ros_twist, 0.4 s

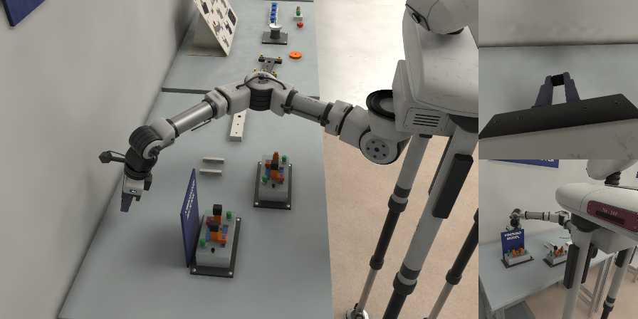R 898 192 70, 36 10 -93, 31 -95 1, 21. Base. Camera 420 970 952, 16 -75 -64, -98 -20 0

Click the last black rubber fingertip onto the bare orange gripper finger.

twist: {linear: {x: -0.125, y: -0.095, z: 0.164}, angular: {x: -0.01, y: 0.02, z: 0.45}}
gripper: {position: 0.000}
cmd_vel: {linear: {x: 0.000, y: 0.000}, angular: {z: 0.000}}
